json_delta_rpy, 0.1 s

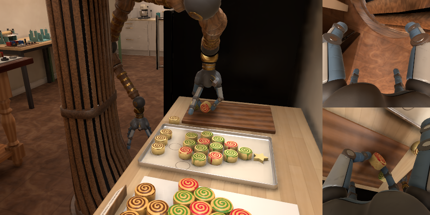R 510 -53 957, 0 0 -100, -88 47 0, 45, tips 0 -33 179, 137 0 164, 0 32 179, -135 0 166. L 65 298 524, -1 0 -100, -47 -88 0, 195, tips 0 110 179, 110 0 179, 0 -110 179, -110 0 179. Base. Camera 540 -1284 1442, -19 91 -38, 98 20 0

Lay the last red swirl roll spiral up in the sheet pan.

{"right": {"position": {"x": -6.8, "y": -24.9, "z": -7.2}, "rotation": {"roll": -0.1, "pitch": 0.0, "yaw": 2.9}, "grip": 0.16}}
